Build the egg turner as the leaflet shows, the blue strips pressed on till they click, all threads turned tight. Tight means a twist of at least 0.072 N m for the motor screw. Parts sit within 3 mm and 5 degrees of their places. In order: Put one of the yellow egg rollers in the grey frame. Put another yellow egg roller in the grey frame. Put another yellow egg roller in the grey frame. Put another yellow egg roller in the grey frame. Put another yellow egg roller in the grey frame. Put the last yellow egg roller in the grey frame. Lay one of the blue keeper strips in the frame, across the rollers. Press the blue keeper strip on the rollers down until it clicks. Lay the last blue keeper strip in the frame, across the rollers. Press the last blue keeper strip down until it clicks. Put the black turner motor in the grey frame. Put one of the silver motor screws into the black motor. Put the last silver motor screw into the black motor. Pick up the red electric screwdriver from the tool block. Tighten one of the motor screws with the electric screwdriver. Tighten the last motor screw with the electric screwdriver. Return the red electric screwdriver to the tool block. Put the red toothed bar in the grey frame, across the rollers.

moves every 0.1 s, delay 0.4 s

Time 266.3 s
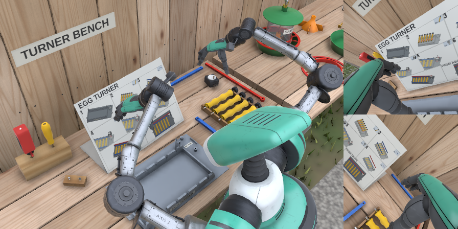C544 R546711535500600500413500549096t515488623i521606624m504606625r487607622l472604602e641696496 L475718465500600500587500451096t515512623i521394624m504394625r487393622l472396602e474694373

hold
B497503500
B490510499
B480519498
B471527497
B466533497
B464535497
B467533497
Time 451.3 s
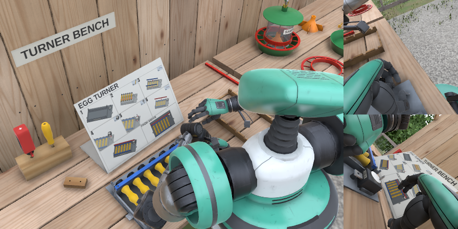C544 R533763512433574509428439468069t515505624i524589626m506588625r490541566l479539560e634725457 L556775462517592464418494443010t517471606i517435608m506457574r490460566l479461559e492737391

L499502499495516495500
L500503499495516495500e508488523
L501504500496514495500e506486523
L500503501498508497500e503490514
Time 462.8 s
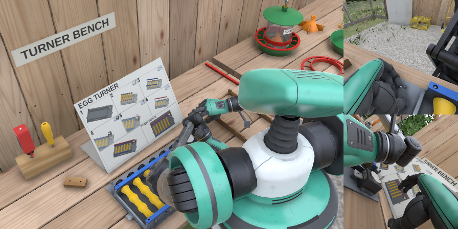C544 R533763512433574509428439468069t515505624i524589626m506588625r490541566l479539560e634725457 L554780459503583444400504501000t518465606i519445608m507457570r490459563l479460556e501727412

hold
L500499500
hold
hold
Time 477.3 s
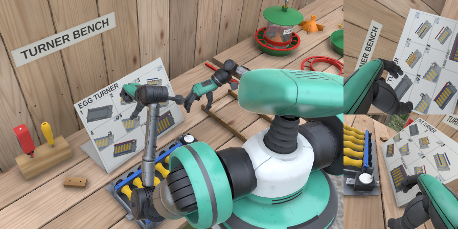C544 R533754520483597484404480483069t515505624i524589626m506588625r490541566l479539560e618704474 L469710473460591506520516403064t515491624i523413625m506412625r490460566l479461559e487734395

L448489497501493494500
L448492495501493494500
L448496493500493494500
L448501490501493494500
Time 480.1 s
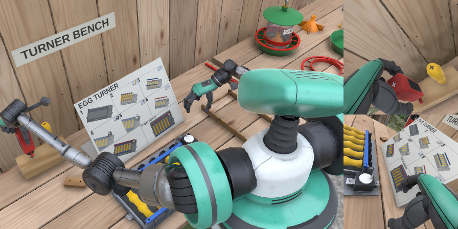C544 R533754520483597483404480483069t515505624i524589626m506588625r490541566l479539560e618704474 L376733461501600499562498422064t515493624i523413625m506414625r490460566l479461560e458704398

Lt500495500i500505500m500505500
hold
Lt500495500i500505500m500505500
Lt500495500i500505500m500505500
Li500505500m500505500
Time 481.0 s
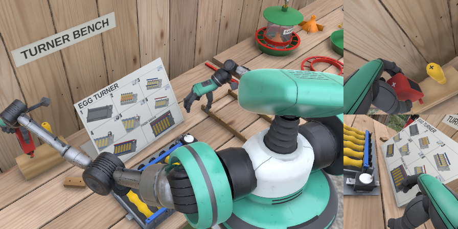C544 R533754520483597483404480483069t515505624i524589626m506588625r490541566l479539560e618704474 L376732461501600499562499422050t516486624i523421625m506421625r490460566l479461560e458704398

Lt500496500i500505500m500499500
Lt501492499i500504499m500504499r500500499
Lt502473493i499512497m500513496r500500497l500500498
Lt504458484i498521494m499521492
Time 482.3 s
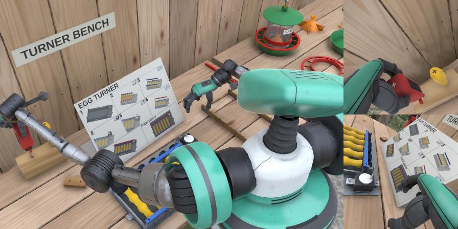C544 R533755520483597483403480483069t515505624i524589626m506588625r490541566l479539560e618704474 L376725461501600499562499422035t515478624i523428625m506428625r490460561l479460555e457701399

L500496500
Lr499499499
hold
L501498500
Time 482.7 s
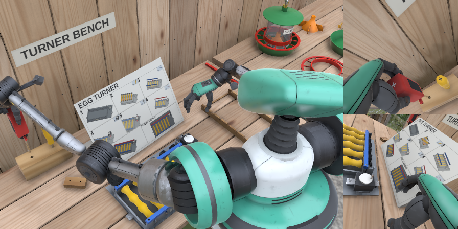C544 R533754520483597483404480483069t515505624i524589626m506588625r490541566l479539560e618704474 L376709461501600499562499422035t515478624i523428625m506428625r490459557l479460553e455693401

L503495502t505454479r500499499l500499500
L505489506
L507482511
L511476516500501500500
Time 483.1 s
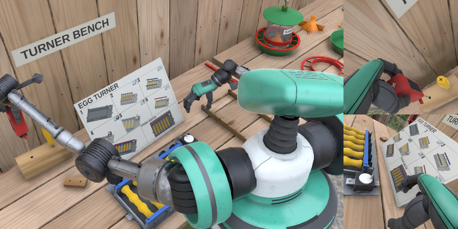C544 R533754520483597483403480483069t515505624i524589626m506588625r490541566l479539560e618704474 L376709461501600499562499422035t515478624i523428625m506428625r490458556l478459551e455693401

L516471521500502500500e500481507
L521465526500502500500e500477507
L527460530500503500500e503474510
L536456535501505500500e505473512
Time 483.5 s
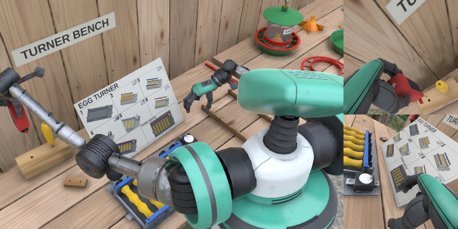C544 R533754520483597483403480483069t515505624i524589626m506588625r490541566l479539560e618704474 L378704464501600499562499422035t515478624i523428625m506428625r490457556l478458551e455690403

L547453539501507500500e508473513
L562451542501509500500e511474517
L579451545500512500500e516476519
L598455546501515500500e516482518
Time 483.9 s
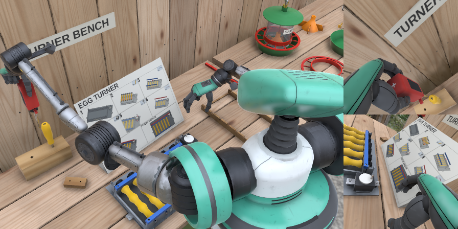C544 R533755520483597483403480483069t515505624i524589626m506588625r490541566l479539560e618704474 L390686478500600499558499418035t515478624i523428625m506428625r490457556l478458551e456678408

L617465542501518500500e515490516
L632476532501522499500e513496513
L637483517501526499500e510495510
L628496501500526499500e505498504
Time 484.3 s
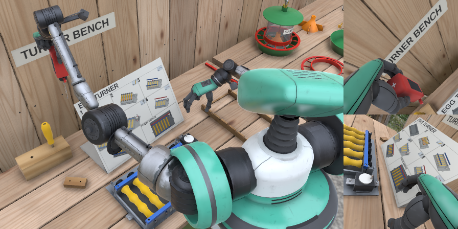C544 R533754520483597483404480483069t515505624i524589626m506588625r490541566l479539560e618704474 L417668495499600499546499411035t515478624i523428625m506428625r490457556l478458551e460670414

L609507489500523499500e501499501
L589516482500520498500e496502496
L573523477500517498500e494504495
L561527475500514498500e492505493
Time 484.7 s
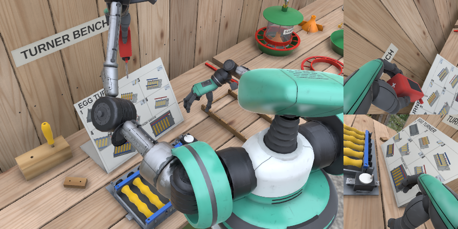C544 R533755520483597483403480483069t515505624i524589626m506588625r490541566l479539560e619704474 L479660506498600500510500400035t515478624i523428625m506428625r490457556l478458551e466667420

L551528474500512498500e491504491
L542526474500510498500e491503491
L534524475500508499500e492503492
L526523478500507499500e492504492
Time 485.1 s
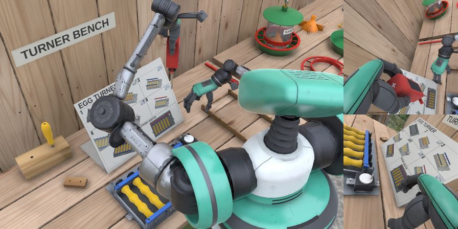C544 R533755520483597483404480483069t515505624i524589626m506588625r490541566l479539560e618704474 L512670497498600500485500401035t515478624i523428625m506428625r490457556l478458551e464668418

L519516482500505499500e493499492
L513512485500503499500e495499494
L509508489500502499500e497499496
L505505494
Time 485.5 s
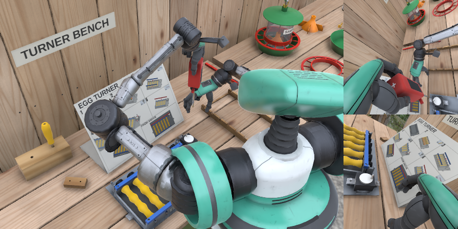C544 R533755520483597483404480483069t515505624i524589626m506588625r490541566l479539560e619704474 L528681487499600500472500404035t515478624i523428625m506428625r490457556l478458551e461669414

L502499499500501500500
hold
hold
hold
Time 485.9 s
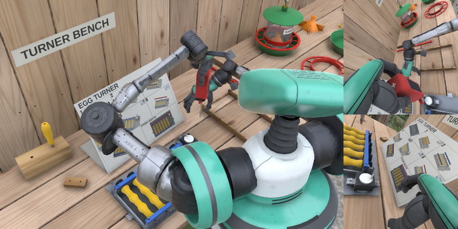C544 R533754520483597484404480483069t515505624i524589626m506588625r490541566l479539560e618703474 L532686482500600500469500405035t515478624i523428625m506428625r490457556l478458551e459668412

hold
L500498499
L500498499
L500498499
L500498499
hold
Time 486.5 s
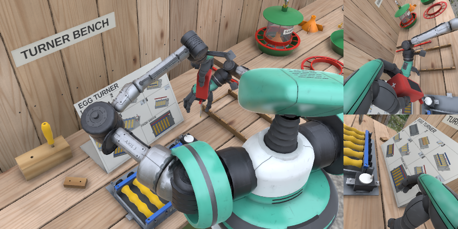C544 R533754520483597483404480483069t515505624i524589626m506588625r490541566l479539560e618703474 L532686482500600500469500405035t515478624i523428625m506428625r490457556l478458551e459669412

hold
L500518500
L500537500
L500546499
L500545499
L500544500
L501542500e496517493
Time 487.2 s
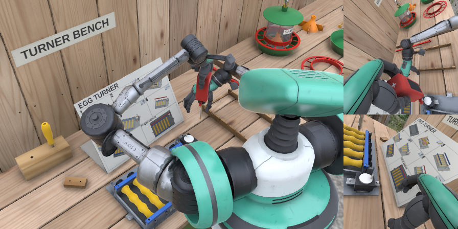C544 R533754520483597484404480483069t515505624i524589626m506588625r490541566l479539560e618703474 L532691482499600500469500405035t515478624i523428625m506428625r490457556l478458551e459670412

L501539499e496515493
L500533499e497513494
L500518500
L500505500
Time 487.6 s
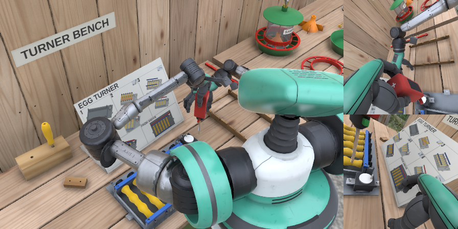C544 R533754520483597483404480483069t515505624i524589626m506588625r490541566l479539560e618704474 L532713482500600500468500405035t515478624i523428625m506428625r490457556l478458551e457681408

hold
hold
L497499498
L494499498
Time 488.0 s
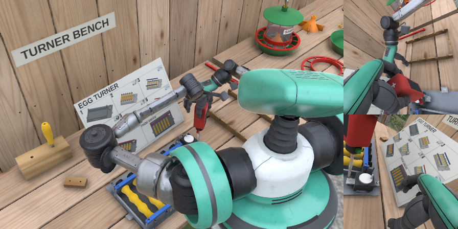C544 R533754520483597483403480483069t515505624i524589626m506588625r490541566l479539560e618704474 L532723482500600500469500405035t515478624i523428625m506428625r490457556l478458551e456685407

L495501498t504454479
L498502498
L500501499
hold
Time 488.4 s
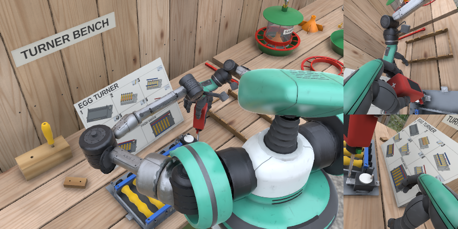C544 R533754520483597483404480483069t515505624i524589626m506588625r490541566l479539560e618704474 L531723482500600500469500405035t515478624i523428625m506428625r490457556l478458551e456685406

hold
hold
L500502500
L500505500
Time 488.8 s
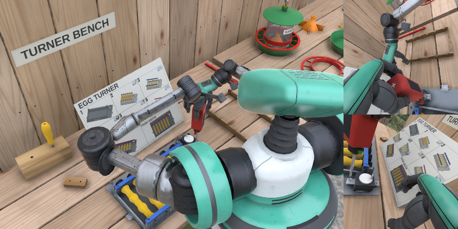C544 R533754520483597483404480483069t515505624i524589626m506588625r490541566l479539560e618704474 L530724481500600500469500405035t514478624i523428625m506428625r490457556l478458551e455686405

L500505499
L500502499
L500502500
L500503500
L500504499
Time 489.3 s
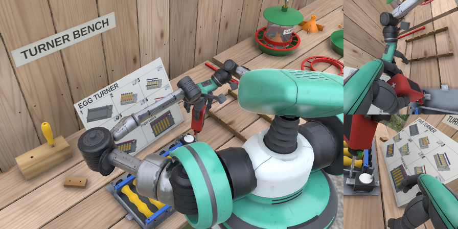C544 R533754520483597483404480483069t515505624i524589626m506588625r490541566l479539560e618704474 L530726481500600500468500405035t514478624i523428625m506428625r490457556l478458551e455687405

L500507499
L500507500500500500500
hold
hold
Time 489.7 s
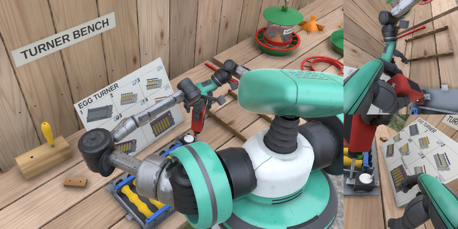C544 R533754520483597484404480483069t515505624i524589626m506588625r490541566l479539560e618704474 L530727482500600500468500405035t514478624i523428625m506428625r490457556l478458551e455687405

hold
hold
L499507499
hold
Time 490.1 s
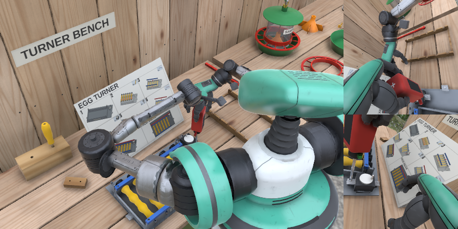C544 R533754520483597484404480483069t515505624i524589626m506588625r490541566l479539560e618704474 L530727481500600501468501405035t513478624i523428625m506428625r490457556l478458551e455687405

hold
L500507500
hold
hold
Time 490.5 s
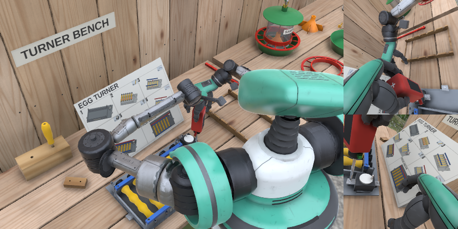C544 R533754520483597484404480483069t515505624i524589626m506588625r490541566l479539560e618704474 L530727481500600501468501405035t513478624i523428625m506428625r490457556l478458551e455687405

hold
hold
hold
Lt507454479i498526492m500525489
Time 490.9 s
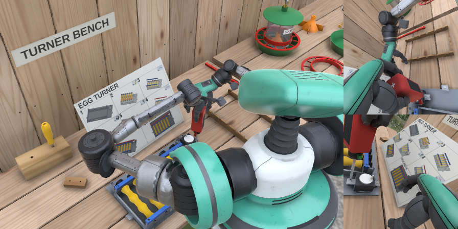C544 R533754520483597484404480483069t515505624i524589626m506588625r490541566l479539560e618704474 L530727482500600501468501405035t513478624i523428625m506428625r490457556l478458551e455687405

hold
hold
hold
hold
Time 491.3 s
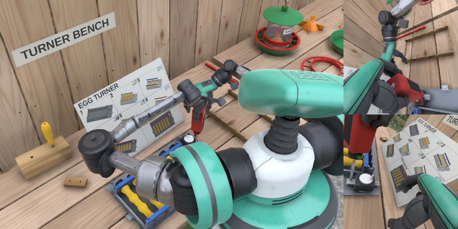C544 R533754520483597484404480483069t515505624i524589626m506588625r490541566l479539560e618704474 L530727482500600501468501405035t514478624i523428625m506428625r490457556l478458551e455687405

hold
hold
L500506499
hold
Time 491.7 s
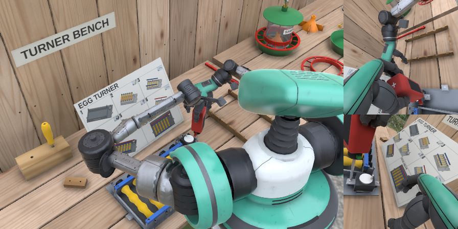C544 R533754520483597484404480483069t515505624i524589626m506588625r490541566l479539560e618704474 L530727482500600501468501405035t514479624i525429625m508428625r490457556l478458551e455687405

L499506500
L499506500t508454479
hold
hold
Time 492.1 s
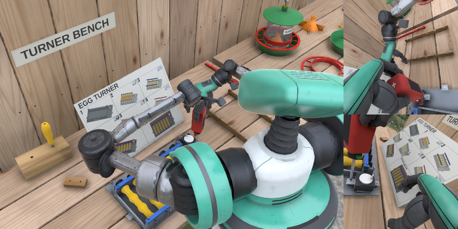C544 R533754520483597484404480483069t515505624i524589626m506588625r490541566l479539560e618704474 L530728481500600501468501405035t514479624i525429625m508428625r490457556l478458551e455688405

hold
L500506500
hold
hold
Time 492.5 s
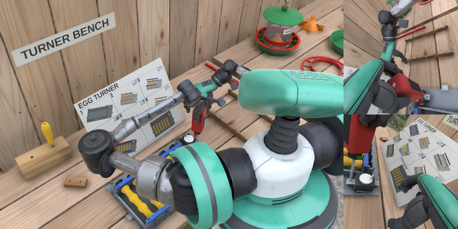C544 R533754520483597484404480483069t515505624i524589626m506588625r490541566l479539560e618704474 L530728481500600501468501405035t516479624i525429625m508429625r490457556l478458551e455688405

hold
hold
L500506499
hold
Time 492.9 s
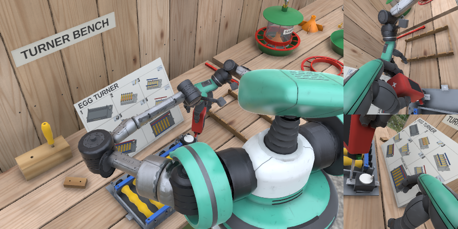C544 R533754520483597484404480483069t515505624i524589626m506588625r490541566l479539560e618704474 L530728482500600501468501405035t516479624i525429625m508429625r490457556l478458551e455688405

L499506500
L499506500
hold
hold
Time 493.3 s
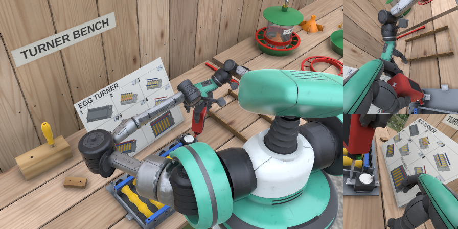C544 R533754520483597484404480483069t515505624i524589626m506588625r490541566l479539560e618704474 L530728481500600501468501405035t516479624i525429625m508429625r490457556l478458551e455688405

hold
hold
hold
hold
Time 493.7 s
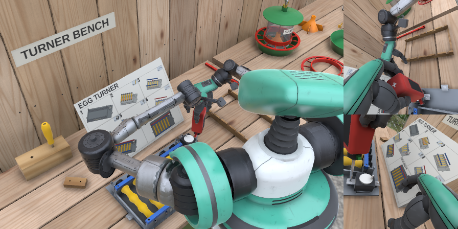C544 R533754520483597484404480483069t515505624i524589626m506588625r490541566l479539560e618704474 L530728481500600501468501405035t516479624i525429625m508429625r490457556l478458551e455688405

Lm497522490
L500506500
Lt498453479i497526491m499520492
Lt494453479m501517493
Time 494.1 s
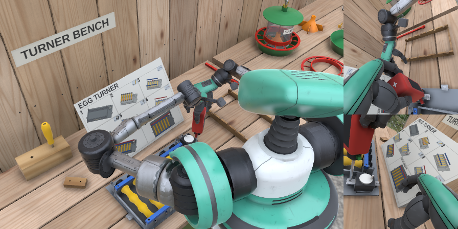C544 R533754520483597484404480483069t515505624i524589626m506588625r490541566l479539560e618704474 L530728481500600501469501405035t519479624i524429625m508430625r490457556l478458551e455688405

Lt489453479m501515494
Lt485453479
Lt482453479m500513494
hold
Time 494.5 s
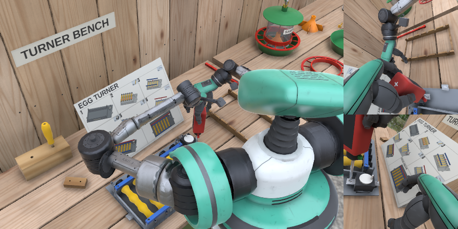C544 R533754520483597484404480483069t515505624i524589626m506588625r490541566l479539560e618704474 L530728482500600501470501405033t529479624i522428625m505435623r490457556l478458551e455688404

Lt481453478
hold
hold
L502502499
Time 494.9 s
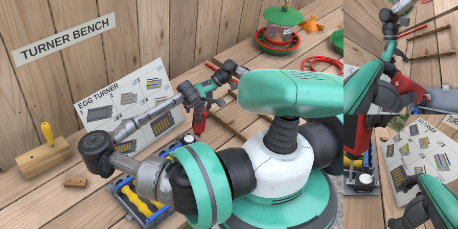C544 R533754520483597484404480483069t515505624i524589626m506588625r490541566l479539560e618704474 L530728482500600501471501404032t532479623i520428625m505436624r490457556l478458551e455688404

L502499499
L502498499499501500500
L501497499500499500500
L501497499500493499500
L501497499500489499500
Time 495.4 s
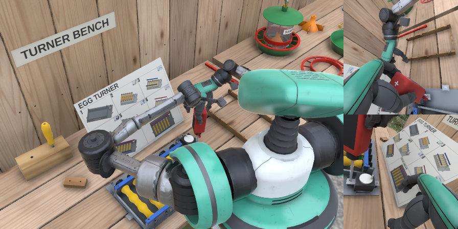C544 R533754520483597484404480483069t515505624i524589626m506588625r490541566l479539560e618704474 L530728482500600501471501404032t531478623i520428625m505435624r490457556l478458551e455688405

L500497500499486500500t484453479i501528491m501517493
L500496500499486500500
L500495500500492500500
L500493500t489453478i498525492
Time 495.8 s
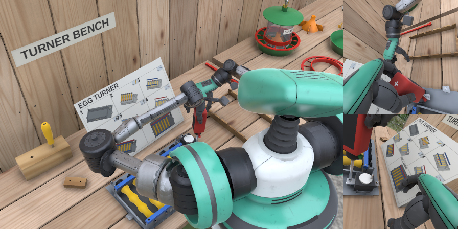C544 R533754520483597483404480483069t515505624i524589626m506588625r490541566l479539560e618704474 L530728481500600501481501402033t527479624i520427625m505433624r490457556l478458551e456688405

L500490499
L500487499
L500486499t501453478i497526491m499522489
Le498492500
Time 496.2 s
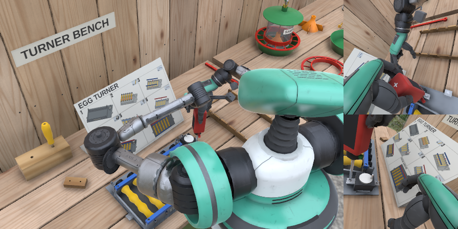C544 R533755520483597483404480483069t515505624i524589626m506588625r490541566l479539560e619704474 L530728481500600500499500400035t521480625i524428626m507431625r490457556l478458551e458689408

L501487499501502499500
hold
L500498498
L499487500
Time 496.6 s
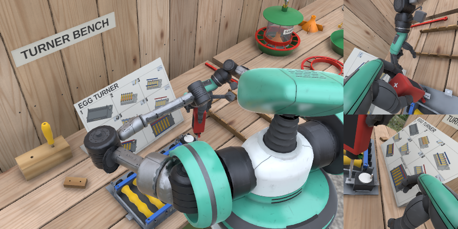C544 R533755521483597483403480483069t515505624i524589626m506588625r490541566l479539560e619704474 L530727482499600501498501400035t521480625i523428625m507431625r490457556l478458551e458688409

L497473503
L490465511499499500500
L481465520499497501500
L474482528500497502500
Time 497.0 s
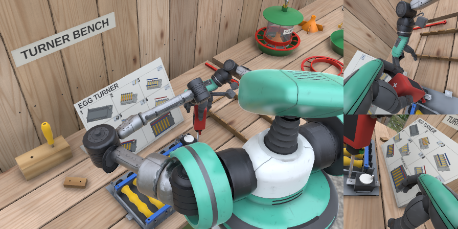C544 R533754520483597484404480483069t515505624i524589626m506588625r490541566l479539560e618704474 L530722481500600501497501400035t521480625i523429625m507431625r490457556l478458551e458686409

L472505532500497502500e501497502
L478525525499497501500
L487533514
L495524505
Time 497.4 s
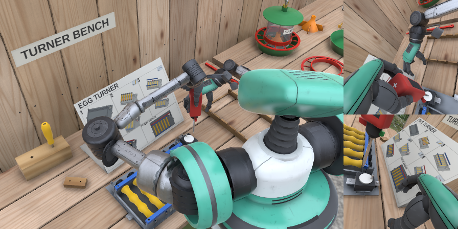C544 R533754520483597484404480483069t515505624i524589626m506588625r490541566l479539560e618704474 L524710488499600500500500400035t521480625i523429625m507431625r490457556l478458551e458681411

hold
hold
L501499499
hold
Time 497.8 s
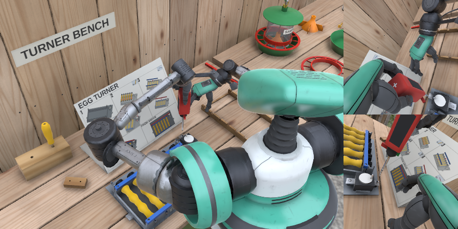C544 R533755520483597483403480483069t515505624i524589626m506588625r490541566l479539560e619704474 L516721497498600498503498400035t521480625i523429625m507431625r490457556l478458551e459683411

Lt502452478m498522490
hold
L501499500
hold
